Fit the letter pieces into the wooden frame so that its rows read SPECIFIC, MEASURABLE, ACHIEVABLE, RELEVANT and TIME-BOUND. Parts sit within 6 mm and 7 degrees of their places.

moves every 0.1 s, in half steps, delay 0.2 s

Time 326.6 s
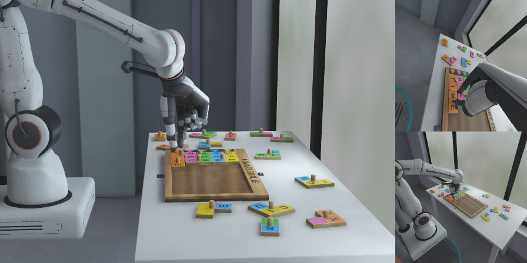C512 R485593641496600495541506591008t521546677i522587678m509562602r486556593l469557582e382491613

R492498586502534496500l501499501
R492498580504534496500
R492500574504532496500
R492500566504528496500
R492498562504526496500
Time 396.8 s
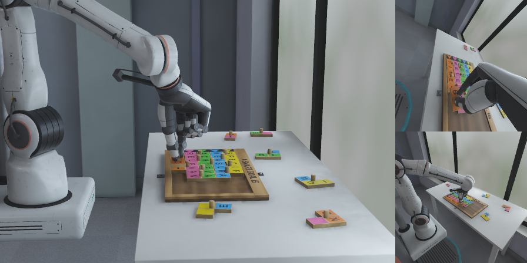C512 R486594612499600501544499590000t521552676i523580678m509563592r486560582l469559574e389490616

R500512500
R500506500
R500502500
hold
hold
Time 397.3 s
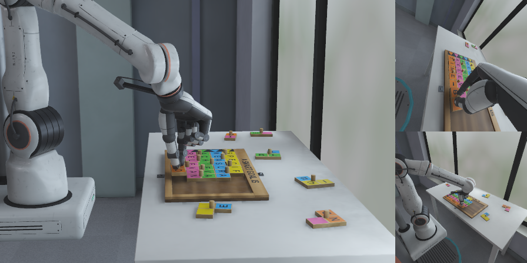C512 R487598610499600500544500590000t521552676i523580678m509563592r486560582l469559574e391490615

R500500500500502498500
R500500500502506498500
R498500498504508498500
R498502498502506498500
R500506500
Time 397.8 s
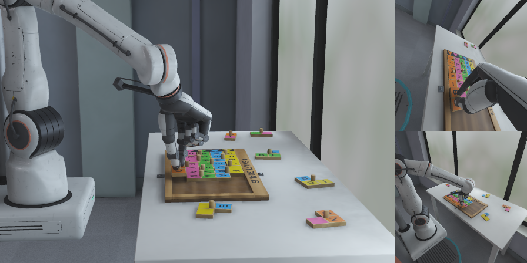C512 R487599610500600501546499589000t521552676i523580678m509563592r486560582l469559574e391490615

R500506500
R500506500
R500504500
hold
R502500502
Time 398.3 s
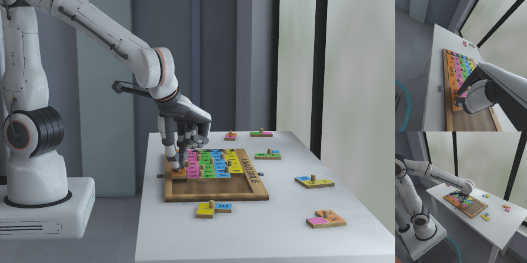C512 R487600610501600501548499588000t521552676i523580678m509563592r486560582l469559574e391490615

hold
R502502502
R500504502
R500506500
R498506498t502507498
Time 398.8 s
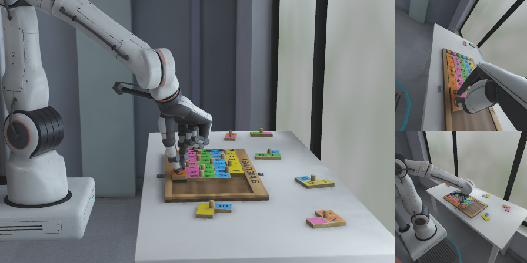C512 R487601611501600501548499588000t521552676i523580678m509563592r486560582l469559574e391490615

R498504498
R500502500
hold
R500500500
hold
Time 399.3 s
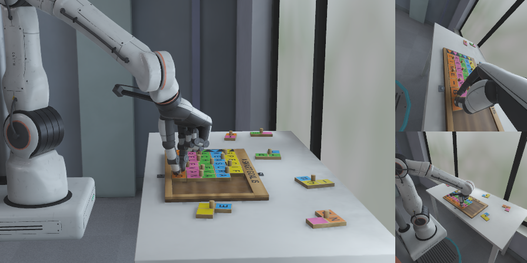C512 R487602611501600501548499588000t522552676i523580678m509563592r486560582l469559574e392490615

hold
Rt501503499i501497499
Rt499500500i500499500
Rt500499500i500501500
Rt500499500i499502500
Rt500498500i499503500
Rt500497500i499503500
Rt500495500i499505500m500498504r500498503l501498503
Rm500497506r500496505l500498505
Rt500498500m500497506r500498509
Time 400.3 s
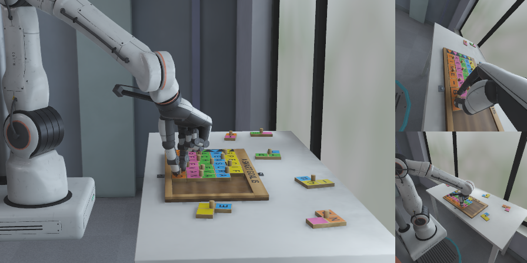C512 R487602611501600501548499588003t521549677i522583678m509563592r486560582l469559574e392490615

Rm500498505
R500494500m500500503r500501505l501500502
R498486500i501500500m499500503r500500503l501500502
R498474500m499500503r500500503l501500502
R500464500m499501503l500500502
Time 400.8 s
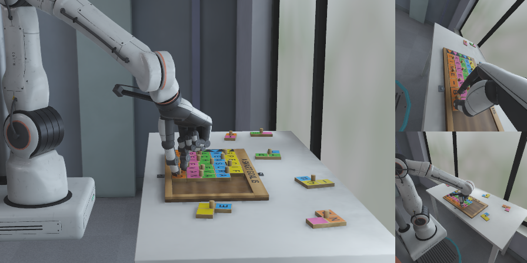C512 R487602611501600501548499588006t521546677i522587678m509559600r486557591l469557579e392490615

R510460498502506500500l500500502
R524464498502512502500m500501502l500500502
R548472496500522502500m500501502l501500502
R574486492500534500500m500501502l501499502
R594496490500544500500
